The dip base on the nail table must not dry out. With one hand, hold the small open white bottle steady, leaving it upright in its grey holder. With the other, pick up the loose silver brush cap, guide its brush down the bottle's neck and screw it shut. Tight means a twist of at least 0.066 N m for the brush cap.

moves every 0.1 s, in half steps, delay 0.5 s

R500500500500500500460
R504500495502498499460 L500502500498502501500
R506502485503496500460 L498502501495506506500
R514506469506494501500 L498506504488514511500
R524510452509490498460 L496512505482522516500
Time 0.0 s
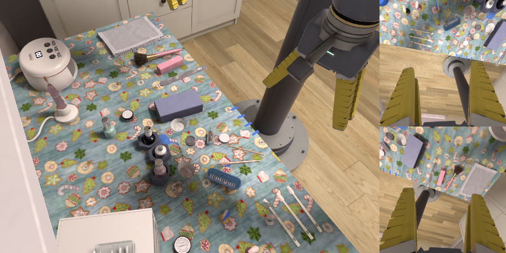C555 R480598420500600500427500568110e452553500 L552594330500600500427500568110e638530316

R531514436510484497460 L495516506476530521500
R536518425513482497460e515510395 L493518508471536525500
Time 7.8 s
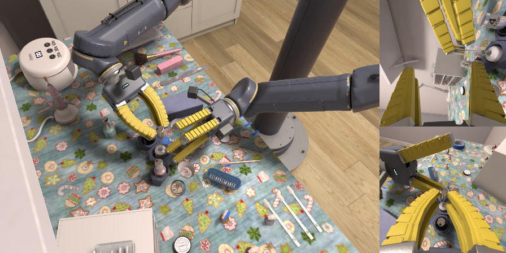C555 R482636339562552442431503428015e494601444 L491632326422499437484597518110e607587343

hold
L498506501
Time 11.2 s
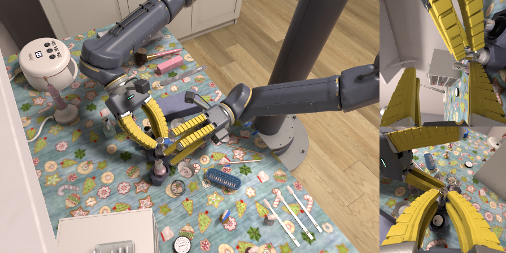C555 R481646338555561443431494427015e496602443 L490638327423498437482597519105e605591347

R500502500
R500504500500500497500
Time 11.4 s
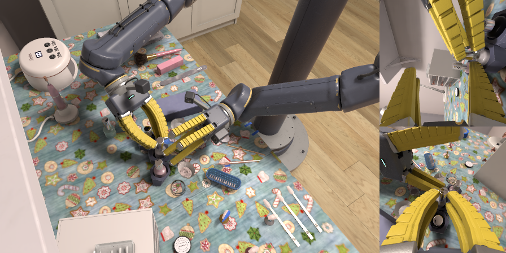C555 R481646338555561443432494427015e496602443 L490638327423498437482597519105e605591347

hold
R499504498
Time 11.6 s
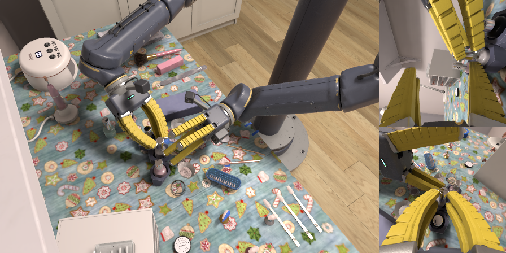C555 R481646338555561443432494427015e496602443 L490638327423498437482597519105e605591347

R497502500
hold
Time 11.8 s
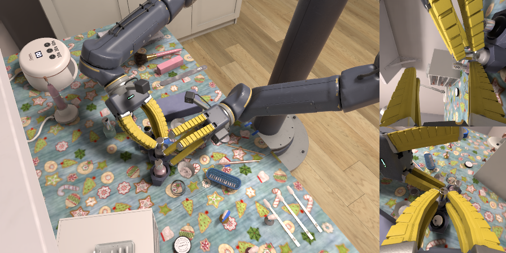C555 R481646338555561443432494427015e496602443 L490638327423498437482597519105e605591347

R497502502
R498504501
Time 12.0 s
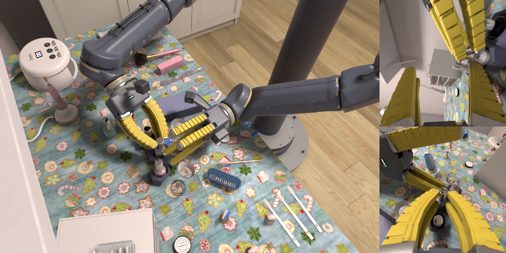C555 R481646338556560443431495427015e496602443 L490638327423498437482597519105e605591347

R498506501495500496500
R498508501492500493500
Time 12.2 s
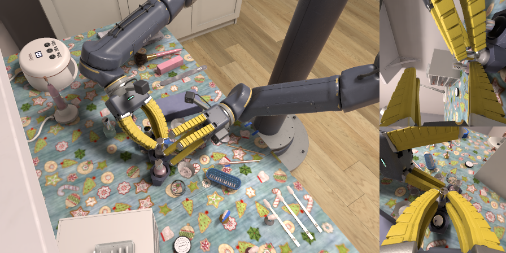C555 R481646338556560443432495427015e496601442 L490638327423498437482597519105e605591347

R498510501490500490500
R499508498490500490500
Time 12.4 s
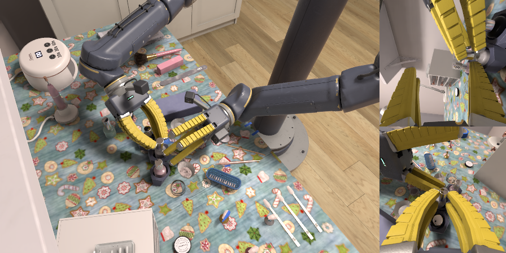C555 R481646338556560443431495427015e496601442 L490638327423498437482597519105e605591347

R499508498494500492500
hold
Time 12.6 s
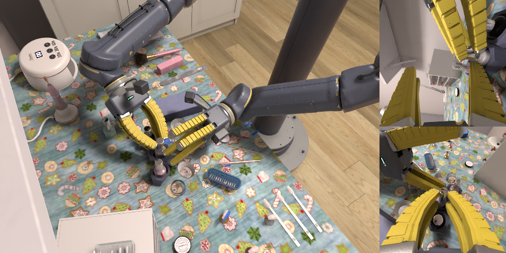C555 R481647338556560443432495427014e496601443 L490638327423498437482597519105e605591347

hold
hold
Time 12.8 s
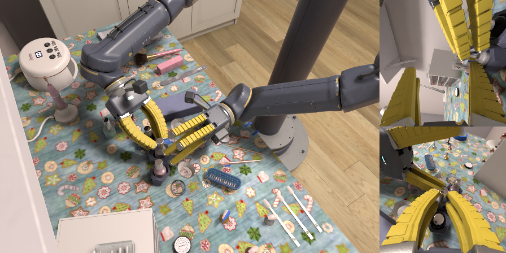C555 R481647338558555441431495427015e496602442 L490638327423498437482597519105e605591347

hold
R499502498499500498510
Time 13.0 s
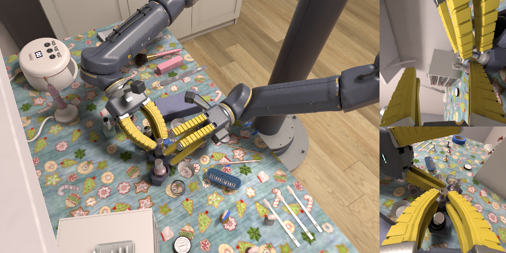C555 R481648338560551439431495428015e496601442 L490638327422499437482597519105e605591347

R499502498499500498509
R499502498500500500500
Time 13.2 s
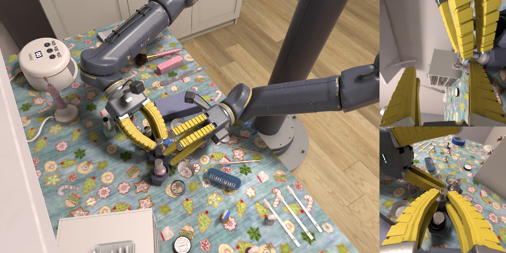C555 R481648338561550439431495428015e496601441 L490638327423498437482597519105e605591347

hold
R500502500
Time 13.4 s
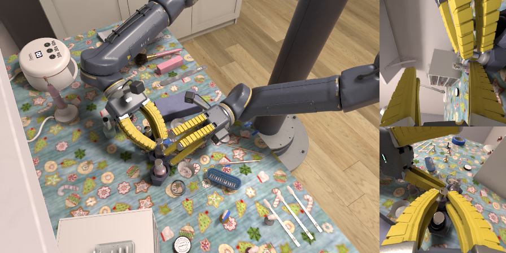C555 R481648338561550439431495428015e496601441 L490638327423498437482597519105e605591347

hold
R500500500504500502500
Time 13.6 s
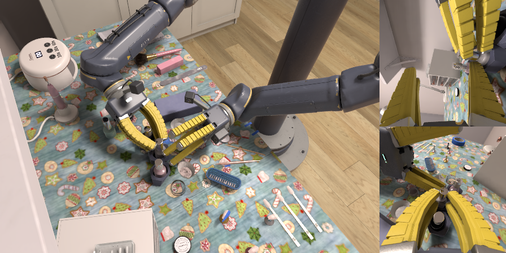C555 R481649338561550438431495428016e496601441 L490638327423498437482597519105e605591347

R502496499511500504500
R505492496523500513500
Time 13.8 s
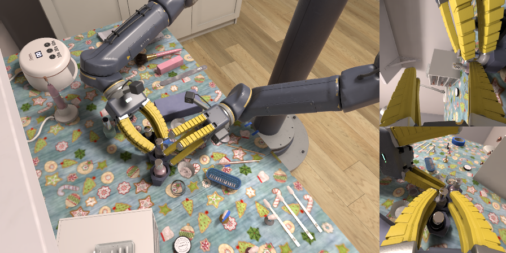C555 R481649338561550438431495428026e496600441 L490638327423498437482597519105e605591347

R507486492533500523500
R510482490537496532500
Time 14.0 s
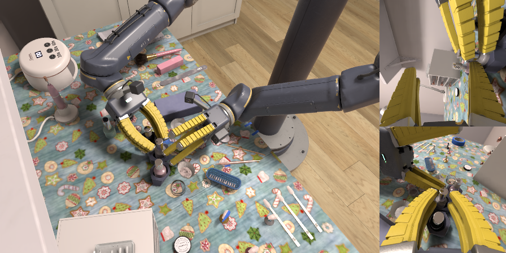C555 R481649338561550438431495428025e496600441 L490638327423498437482597519105e605591347

R512482489535488536500
R513484490531474537500
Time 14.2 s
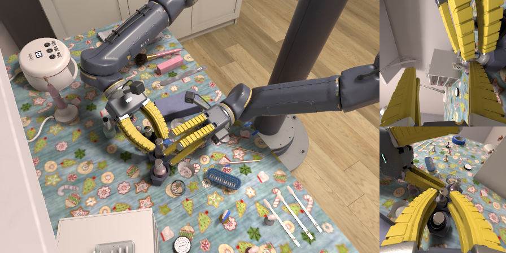C555 R481648338560552440431496428025e496601441 L490638327422498437482597519105e605591347

R512490493524460535500
R512494496516448528500
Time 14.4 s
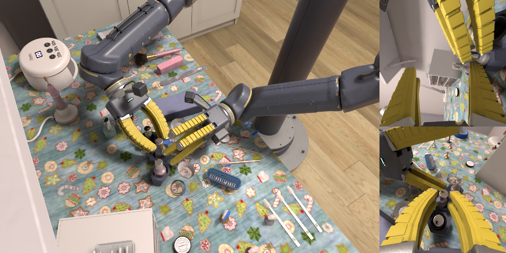C555 R482647338557561445431499427025e496600441 L490638327422498437482597519105e605591347

R508498501512438519500
R505498504507440512500
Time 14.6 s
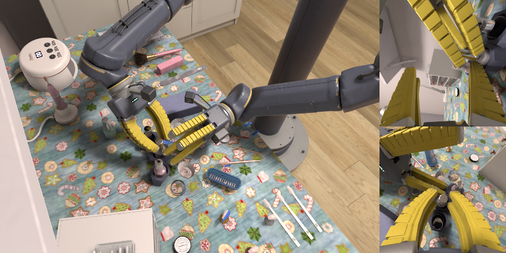C555 R483645337549575456433500426025e495598439 L490638327423498437482597519105e605591347

R502498503502456506500
R501502504501474502486
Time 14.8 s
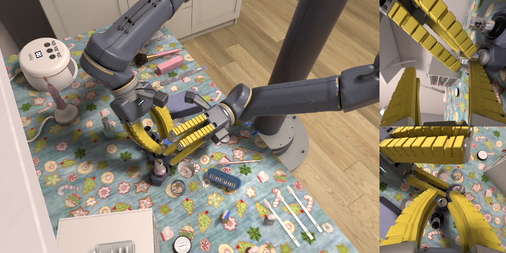C555 R485643336541587473446499416025e496589430 L490638327423498437482597519105e605591347

hold
R500500497
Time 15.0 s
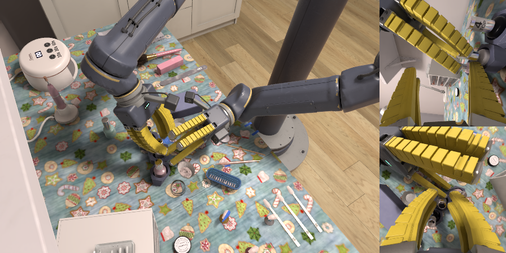C555 R486643336539590482460499408025e497586427 L490638327423498437482597519105e605591347

L501520504
R499500498500500500500
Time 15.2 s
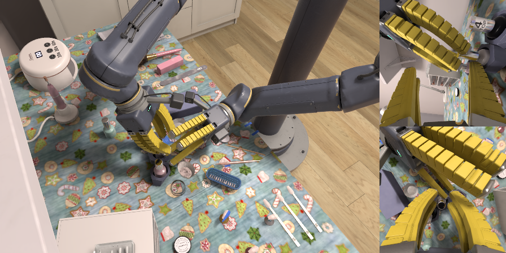C555 R486643336539592492481500402025e500578418 L490638327423498437482597519105e605591347

hold
R500502497500510500500
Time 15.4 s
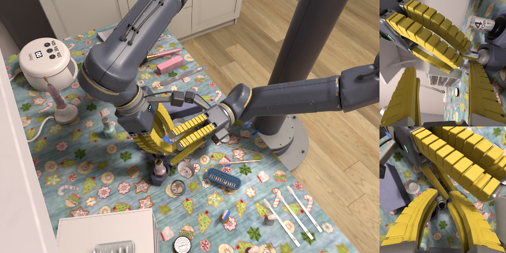C555 R486643337539592496488500401025e502573415 L490638327422498437482597519105e605591347

R501502494500528500494
R498502491500552500500
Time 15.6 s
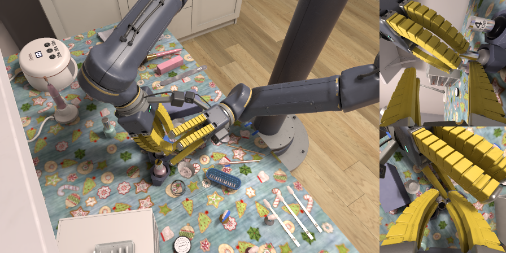C555 R486643337539592496488500401016e502572414 L490638327423498437482597519105e605591347

R496504488500576500500
R493504488499590498500
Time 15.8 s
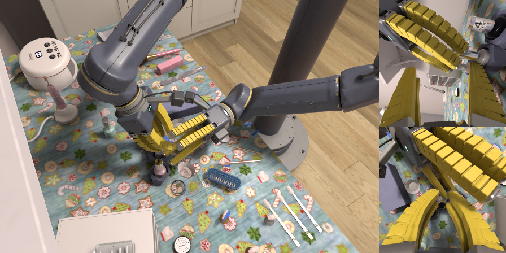C555 R486643337539592496488500401016e502572414 L490638327423498437483597519105e605591347

R492502489497594500500
R491504492499594498500
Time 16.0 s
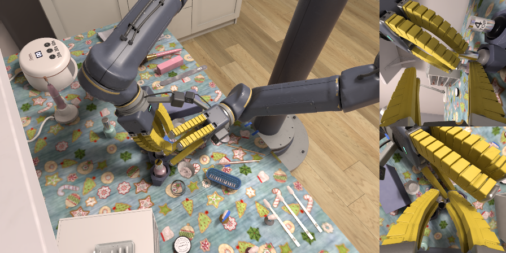C555 R486643336538592494483501402016e502573415 L490638327422499437483597519105e605591347

R490504493499594498500
R491504494499584498500
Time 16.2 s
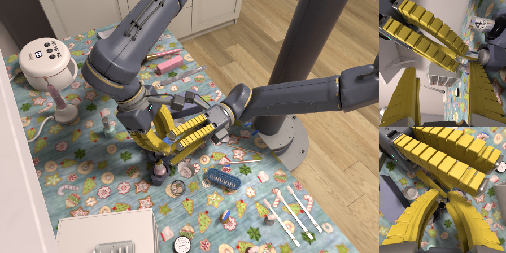C555 R486643335536592486461501408016e499581421 L490638327422499437483597519105e605591347

R492502496499564498500
R495502496499542498510
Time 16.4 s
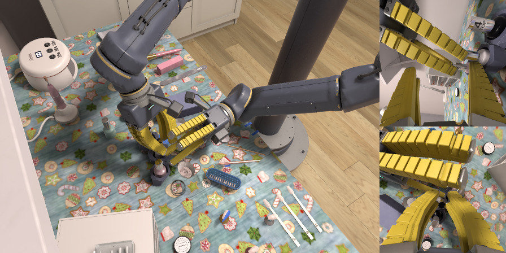C555 R485643334526592472426500433015e497593432 L490638327422499437483597519105e605591347

R498502497500520500508
hold
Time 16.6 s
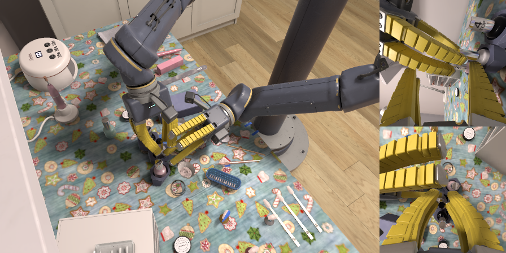C555 R484643334518592466411500454016e497596435 L489638327422499437483597519105e605591347

hold
hold
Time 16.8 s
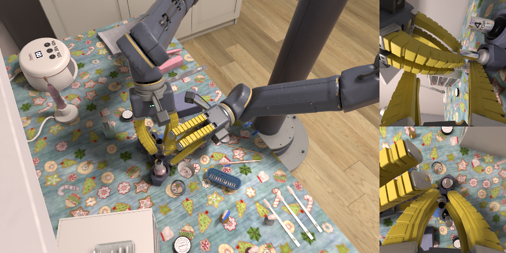C555 R483643333507592462402500481016e498600439 L490638327422499437483597519105e605591347

R500502500
R500500500499490498500
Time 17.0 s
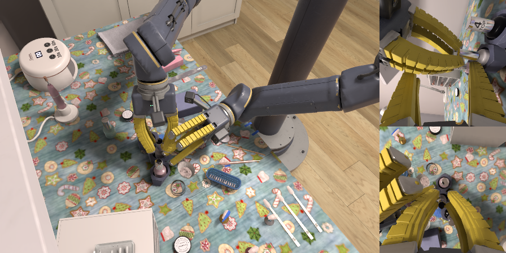C555 R483643333503592461400500494015e499601439 L490638327422499437483597519105e605591347

R503498500500470500500
R506496501500448500500
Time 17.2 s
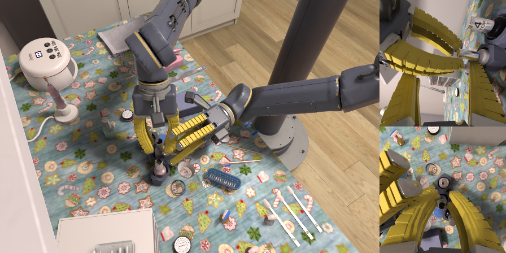C555 R483643333502592461400500494025e499601439 L490638327422499437483597519105e605591347

R510496503500426500500
R506496505500412500500
